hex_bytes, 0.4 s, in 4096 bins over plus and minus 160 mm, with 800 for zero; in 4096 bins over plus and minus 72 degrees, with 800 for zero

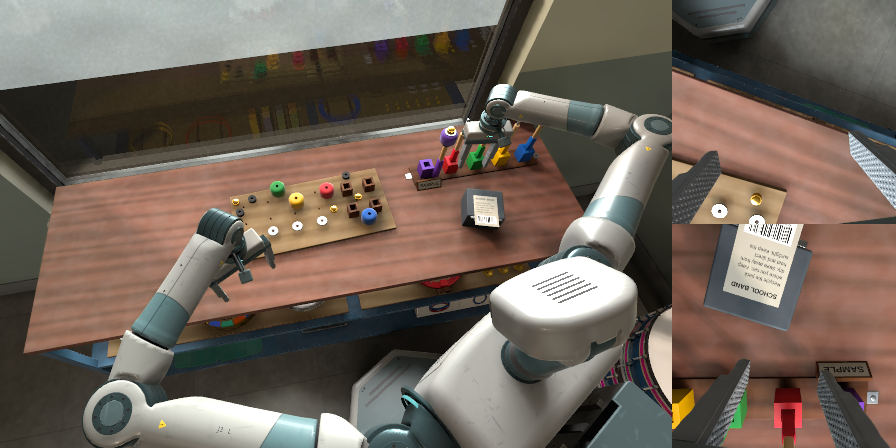R 430 1005 790, 0 100 0, -100 0 -3, 68. L -230 924 363, 0 100 0, -77 0 -63, 128. Base. Camera 1176, -1 87 49, 100 1 0

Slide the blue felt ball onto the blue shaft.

95BC5A8E57FE8047A8784800800800800800800000800800800
